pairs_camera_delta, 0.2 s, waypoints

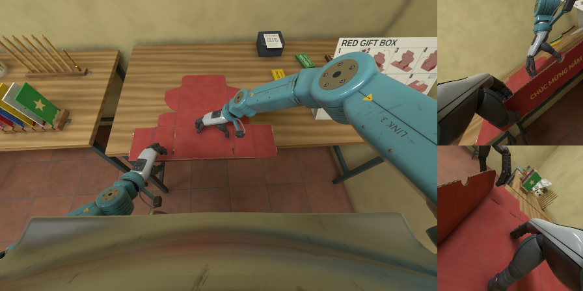R -23 -51 727, -2 45 89, -97 -21 8, 96, tips 15 -11 122, 21 106 124, 5 107 125. L -198 49 637, 18 5 98, -4 100 -4, 26, tips 15 -28 124, 21 -70 125, 4 -69 125. Base. Head -1 62. Camera 634, 0 -47 -88

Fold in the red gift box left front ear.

R: position x=+6 y=+13 z=+10 rotation rx=-1.2 ry=+1.4 rz=-1.4 grip=-9 thumb thumb_x=-1 thumb_y=+5 thumb_z=+1 index index_x=+0 index_y=+0 index_z=+0 middle middle_x=+1 middle_y=-23 middle_z=+2 | L: position x=-10 y=+3 z=+5 rotation rx=+0.4 ry=-1.0 rz=+0.4 grip=+4 thumb thumb_x=+0 thumb_y=+3 thumb_z=+0 middle middle_x=+0 middle_y=+0 middle_z=+0 | base forward=+0 left=+0 turn_left=+0.0 | head pan=+0.1 tilt=-0.1
